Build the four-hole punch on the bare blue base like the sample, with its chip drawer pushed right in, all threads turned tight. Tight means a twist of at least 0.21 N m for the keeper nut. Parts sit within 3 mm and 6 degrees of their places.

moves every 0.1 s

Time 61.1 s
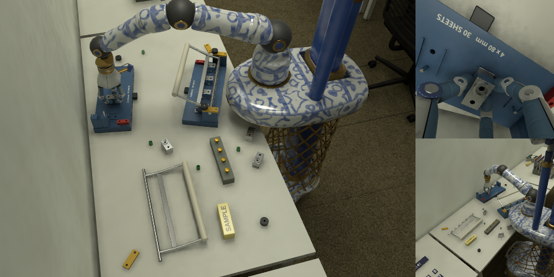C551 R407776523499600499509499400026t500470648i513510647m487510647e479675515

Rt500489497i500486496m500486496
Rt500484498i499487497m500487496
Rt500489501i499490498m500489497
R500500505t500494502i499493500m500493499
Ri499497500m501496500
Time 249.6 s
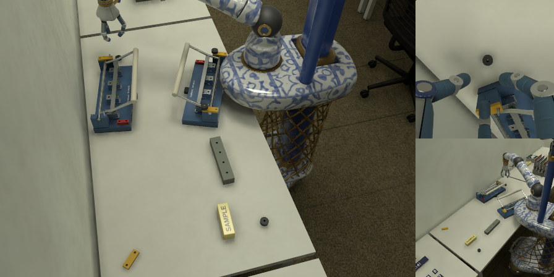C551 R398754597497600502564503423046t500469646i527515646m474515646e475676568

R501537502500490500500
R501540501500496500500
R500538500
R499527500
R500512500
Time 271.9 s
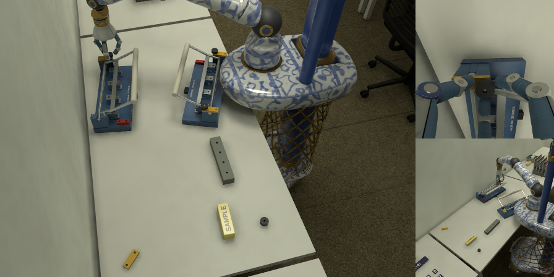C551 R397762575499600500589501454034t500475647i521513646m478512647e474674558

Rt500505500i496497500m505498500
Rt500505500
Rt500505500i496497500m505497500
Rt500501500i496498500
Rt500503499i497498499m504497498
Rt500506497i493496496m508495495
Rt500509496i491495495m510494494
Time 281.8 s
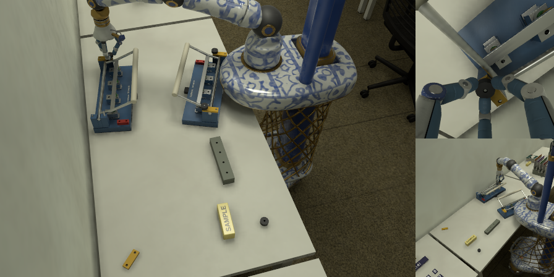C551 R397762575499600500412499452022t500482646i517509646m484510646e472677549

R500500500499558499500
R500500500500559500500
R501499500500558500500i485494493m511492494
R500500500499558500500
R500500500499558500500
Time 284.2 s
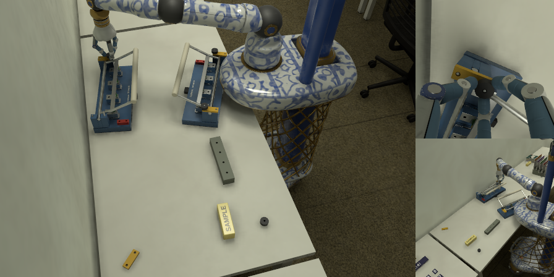C551 R397762575499600500600501498025t500480646i518510647m481510646e470686538

Rt500498500i502501500m499501500
Rt500497500i502501500m498501500
Rt500498500
Ri502501500
Rt500499500i502501500m499501500
R500499500500496500500
R501499500500476500500t500499500i501501500m500501500
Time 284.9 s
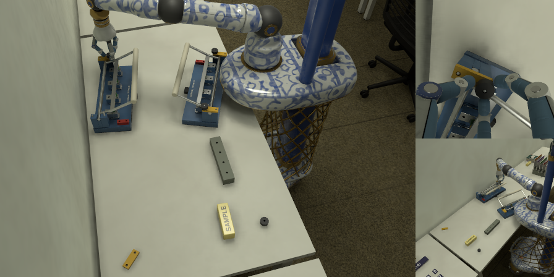C551 R397762575499600500600501505032t500476646i521512647m479511646e470686538

R501500500501454500500m500501500e500498501
R500500500501444500500
R500500500501442500500
R500500500500443500500t500499501
R500499500500443500500e502495504
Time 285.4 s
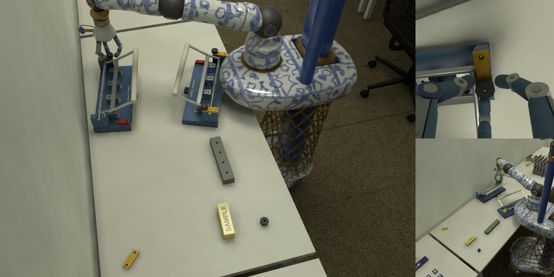C551 R397762575499600500544500590033t500475647i522512647m479512646e470684541

R500499501501443501500
R500500500501443501500
R501500500501443500500
R500500500501442500500e500497505
R500499500501442500500
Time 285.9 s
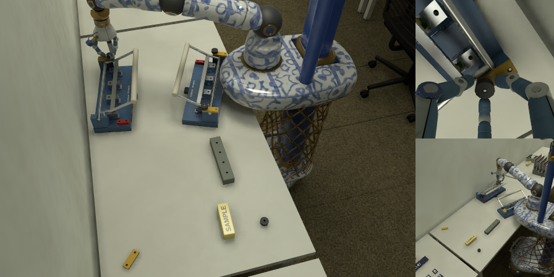C551 R397762575499600501439499579034t500475647i522512647m479512646e471681543

R500499500501442500500
R500499501501443500500
R500500501501443500500
R500500500500442500500e500498506
R500500500501442500500
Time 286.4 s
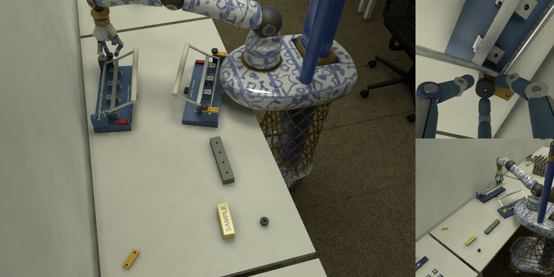C551 R397762575499600500402499481034t500475647i522512647m479512646e472678546

R500500500501443500500
R500499500501443500500
R500499500501443500500
R500500499501443500500
R500500500501442500500
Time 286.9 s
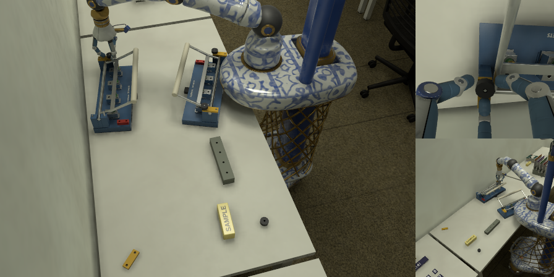C551 R397762575499600500472500404034t500475647i522512647m479512646e472676551

R500500500501442500500
R500499500501442500500e501498506
R500499500501447500500
R501500500500467500500
hold
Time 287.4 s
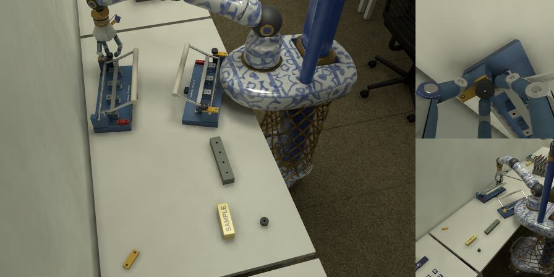C551 R397762575499600500554501416034t500475647i522512647m479512646e473675555

R500499500500499500500
hold
R500500500t500504500i498499500m502499500
Rt500506500i496498500m504498500
Rt500506500m504498500
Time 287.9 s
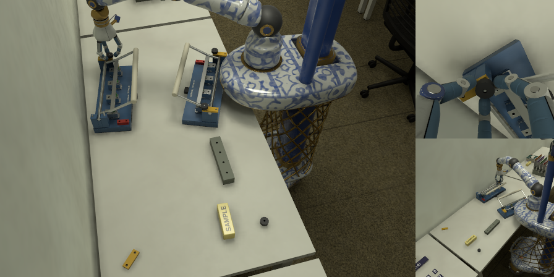C551 R397762575499600500554501416029t500478647i520512647m480511647e473675555

Rt500506500i496497500m504498500
Rt500501499i496497500m504498500
Ri495497500m501500500
Rt500509496i491495496m509495496
Rt500517493i483491490m517490490
R500500500500503500500i483491489m518490489
R500500500500523500500i484491490m517490490
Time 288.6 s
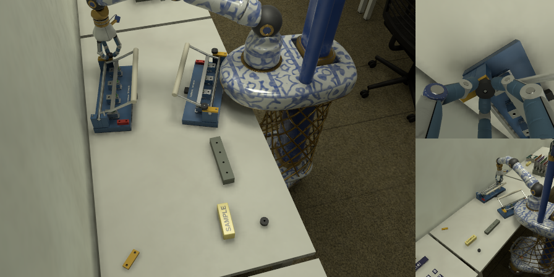C551 R397762575499600500552501415021t500482647i516509646m484510646e473675555

R500500500499543500500
R500499500499551500500t500515493i482490490m517489490
R500499499499554500500t500517492i480489488m519487488
R500500499499554500500t500519491i477488486m521486487e498504489
R500500500499553500500t500520490i476487485m522485486
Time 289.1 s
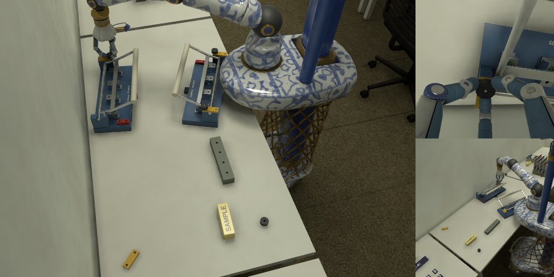C551 R397762575499600500471500404021t500482646i517509646m484510646e472676551

R500499500499554500500i476488485
R500499500499553500500
R500500500499553500500
R499500500499554500500
R499499500499554500500
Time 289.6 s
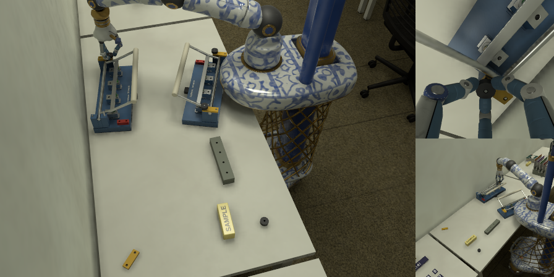C551 R397762575499600500401499485020t500483646i517509646m485510646e472678547

R499500500499553500500e497507492
R499500500499554500500
R499499500500554500500
R500500501500554500500t500519490i475490485m520484486
R500499501499549500500
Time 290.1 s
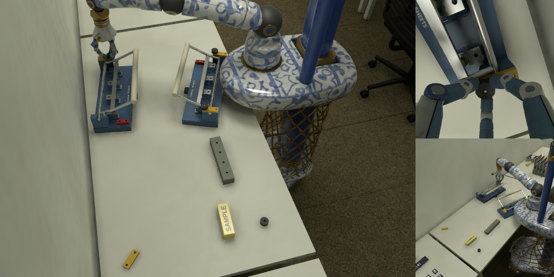C551 R397762574499600501429499570020t500483646i517506646m486512646e471681543

R500499501499531500500i473494485m518480485
R500499501500511500500
Ri472497485m517479485
hold
Rm517478486
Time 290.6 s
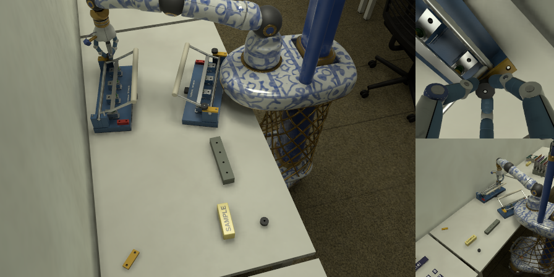C551 R397762574499600500460499591020t500483646i517505646m486512646e471681543

R500499501500504500500
R500499501500523500500i472498485m517477486
R500499501500543500500
R501499501499553500500i471499485m516476485e499506493
R501499501499551500500
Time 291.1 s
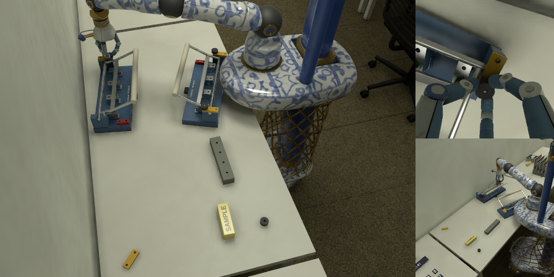C551 R397762574499600500513500599020t500483646i517504646m486512646e470683541

R501499501500531500500i470501485m516475485
Rt501519490i470503485m515473484
R501499501500503500500t501519490i470505485m514472484
hold
Rt501519490m514471484
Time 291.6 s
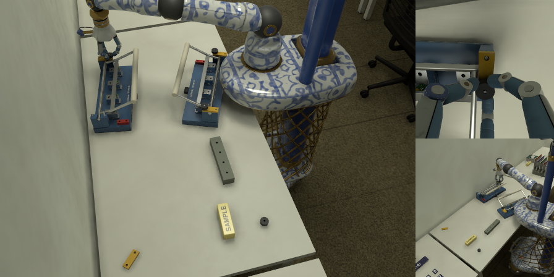C551 R397762574499600500539500592020t500483646i518503645m486514646e470684541

Rt501514493i477502489m514478488
Rt500505498i493500497m505493497
Rt500499500i500501500m499500500
Rt500499500i501501500m498500500
Rt500499500i500502500m497500500
Rt500499500i501503500m497500500
Rt500495499i503505500m495502500
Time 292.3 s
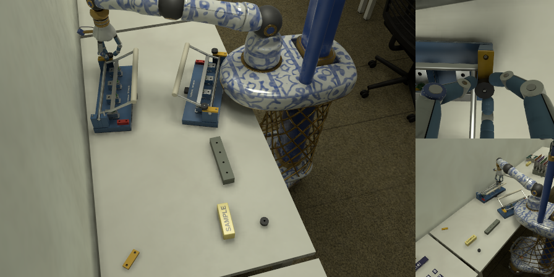C551 R397762575499600500540500592027t500479647i521504646m484515646e470684541

Rt500494499i504507500m495500500
Ri502507500m495499500
Rt500498500
R500499500i499503501m498499501
R500492500
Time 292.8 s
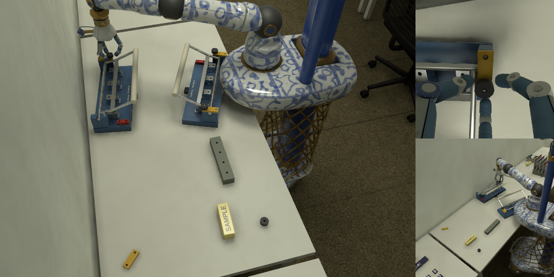C551 R397762575499600500540500592036t500474646i523512646m478514647e470684541

R500483500m499499500
R501480500m500499500
R501481500
R500489500
hold
